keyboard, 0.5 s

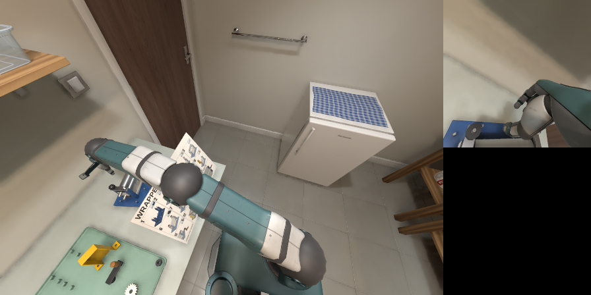R -520 604 323, -4 100 -8, -85 1 53, 21, tips 15 22 125, 15 72 125, 7 44 74. Base. Camera 803, 0 80 60, 100 0 0

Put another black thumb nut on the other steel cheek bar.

> s1 B 0 0 13.7
